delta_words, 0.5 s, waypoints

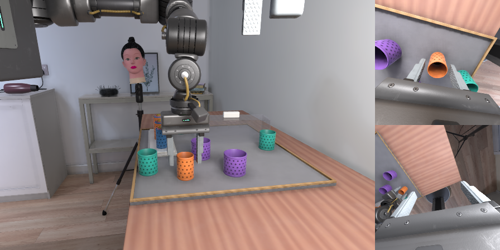R 72 -40 235, 0 100 0, -6 0 -100, 110. L -8 237 533, 0 100 0, -99 0 -15, 58. Camera 1094, 0 27 96, 100 1 0

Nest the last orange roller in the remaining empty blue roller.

R right 0 L right 0 tipaway 0 close 19
